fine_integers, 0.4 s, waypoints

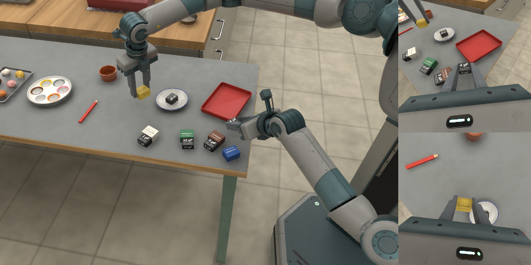R 470 -746 70, 1 -12 -99, -100 -7 0, 44. L 312 -427 56, -9 -76 -64, -99 11 0, 37. Camera 880 86 843, -42 -52 -74, -77 63 0
47017,-74620,7026,22274,-20849,1370,4372,31245,-42668,5614,15881,-17761,7455,3670

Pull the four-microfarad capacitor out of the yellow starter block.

47539,-81270,3245,22077,-20979,1460,3401,29786,-42911,2633,15587,-17882,7317,2635
